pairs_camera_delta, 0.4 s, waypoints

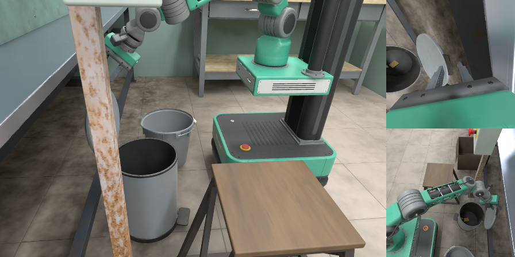R -302 -162 880, -66 61 43, -74 -62 -26, 40. Camera 945, 3 -87 -50

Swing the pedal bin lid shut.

position x=-2 y=+4 z=+2 rotation rx=-0.1 ry=+0.0 rz=+0.1
